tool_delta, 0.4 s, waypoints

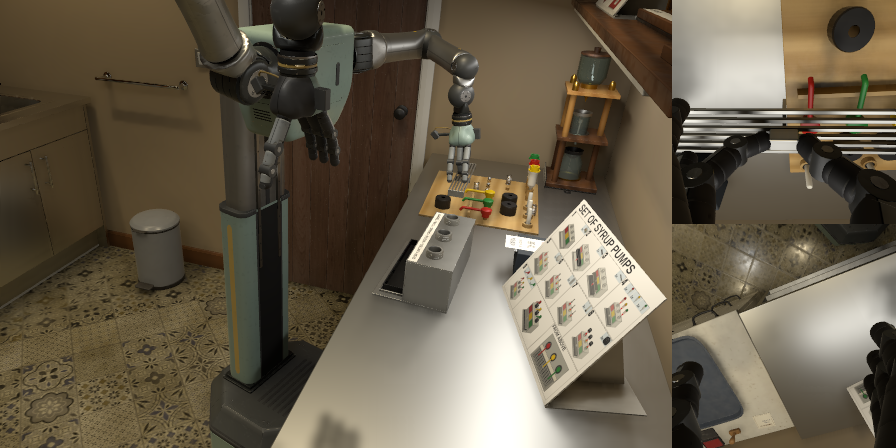R -52 306 827, 0 100 0, 57 0 82, 126, tips 0 -75 145, 23 74 147, 0 74 147, -23 74 147. L 418 586 1587, 15 99 -7, 44 0 90, 18, tips 0 19 144, 23 -78 145, 0 -17 146, -23 -79 145. Base. Camera 1626, 2 44 90, 100 -3 0

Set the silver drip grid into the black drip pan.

R500500500500500500500 L480352466500500501486t500485495i500500500m500521492r500500500 B500500500
